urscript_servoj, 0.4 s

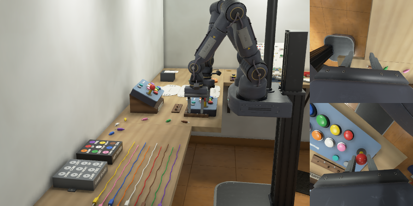R joints -41 46 -5 122 -27 27 23, 308 -3 95, 0 0 -100, -64 77 0, 33. L joints 18 21 1 126 -38 32 -75, 340 300 116, 0 0 -100, 100 0 0, 50. Torso joints 568. Base. Camera 220 1979 640, 18 -94 -28, -98 -19 -2
servoj([-0.7225, 0.7958, -0.0898, 2.1323, -0.4758, 0.4764, 0.4069]) # right
rq_move(180) # right
servoj([0.3089, 0.3666, 0.0143, 2.2015, -0.6670, 0.5658, -1.3023]) # left
rq_move(138) # left
set_torso([0.568])
set_base([0.000, 0.000, 0.0000])

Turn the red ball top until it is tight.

servoj([-0.8934, 0.8203, -0.2864, 2.1348, -0.1531, 0.4329, 0.9961]) # right
rq_move(255) # right
servoj([0.3094, 0.3656, 0.0145, 2.2022, -0.6665, 0.5655, -1.3030]) # left
set_base([0.000, 0.000, -0.0001])
